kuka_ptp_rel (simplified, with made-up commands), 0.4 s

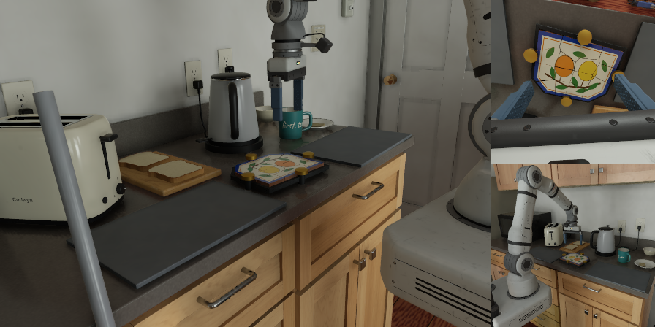R joints -8 13 113 0 54 -14, 502 64 164, 0 0 -100, -38 92 0, 110. Torso joints 538. Base. Camera -167 722 351, 75 -59 -32, -63 -78 -4

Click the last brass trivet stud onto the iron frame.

END
